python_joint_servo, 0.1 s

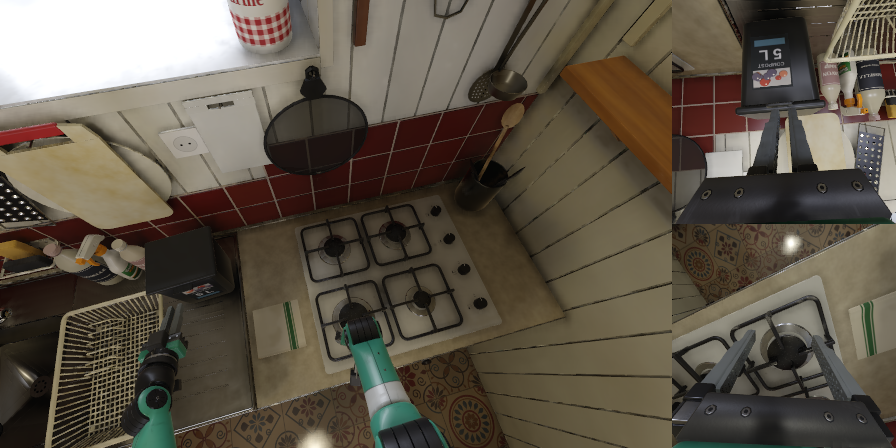R joints -28 36 19 0 -55 28, 335 -23 124, 0 0 -100, 0 100 0, 80. L joints 47 -15 93 33 -24 -38, 295 435 240, 72 45 -53, -52 85 0, 12. Torso joints 616. Base. Camera 261 15 975, 44 11 -89, 23 -97 0
right.servo_j([-0.485, 0.632, 0.328, 0.000, -0.959, 0.485])
right.gripper.move(0.080)
left.servo_j([0.813, -0.266, 1.618, 0.569, -0.415, -0.672])
left.gripper.move(0.012)
torso.move(0.616)
base.move(0.000, 0.000, 0.000)

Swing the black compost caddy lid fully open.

right.servo_j([-0.485, 0.662, 0.251, 0.000, -0.911, 0.485])
left.servo_j([0.813, -0.264, 1.606, 0.581, -0.407, -0.684])
torso.move(0.610)
